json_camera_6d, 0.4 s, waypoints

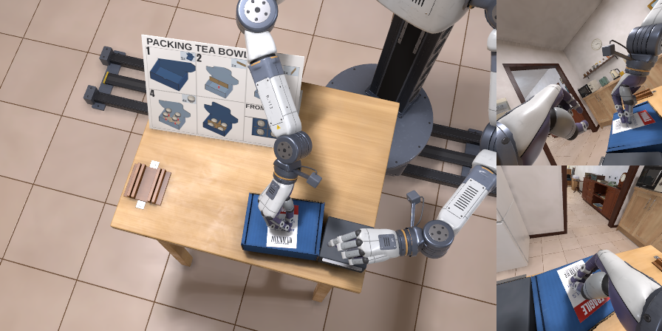R 97 152 1414, 35 65 67, -80 58 -16, 0, tips 15 41 124, 24 49 125, 5 48 123, -10 41 61, -21 40 55. L 206 184 1298, -76 24 60, 64 15 76, 7, tips 15 -31 124, 16 -63 125, 6 -43 74, -10 -40 66, -22 -39 59. Base. Camera 1478, -5 -33 -94
{"right": {"position": [0.097, 0.152, 1.414], "rotation": [0.493, 0.481, -0.725, -0.798, 0.583, -0.156], "gripper": 0.000, "thumb": [0.015, 0.041, 0.124], "index": [0.024, 0.049, 0.125], "middle": [0.005, 0.048, 0.123], "ring": [-0.010, 0.041, 0.061], "little": [-0.021, 0.040, 0.055]}, "left": {"position": [0.206, 0.184, 1.298], "rotation": [-0.092, -0.959, 0.268, 0.637, 0.150, 0.756], "gripper": 0.007, "thumb": [0.015, -0.031, 0.124], "index": [0.016, -0.063, 0.125], "middle": [0.006, -0.043, 0.074], "ring": [-0.010, -0.040, 0.066], "little": [-0.022, -0.039, 0.059]}, "base": [0.000, 0.000, 0.000]}

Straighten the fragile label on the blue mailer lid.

{"right": {"position": [0.088, 0.200, 1.400], "rotation": [0.492, 0.482, -0.725, -0.798, 0.582, -0.156], "gripper": 0.000, "thumb": [0.015, 0.046, 0.123], "index": [0.023, 0.048, 0.125], "middle": [0.006, 0.051, 0.124], "ring": [-0.010, 0.041, 0.061], "little": [-0.020, 0.039, 0.056]}, "left": {"position": [0.206, 0.184, 1.298], "rotation": [-0.092, -0.959, 0.267, 0.637, 0.149, 0.756], "gripper": 0.008, "thumb": [0.015, -0.030, 0.124], "index": [0.015, -0.064, 0.125], "middle": [0.006, -0.043, 0.074], "ring": [-0.010, -0.040, 0.066], "little": [-0.022, -0.039, 0.059]}, "base": [0.000, 0.000, 0.000]}
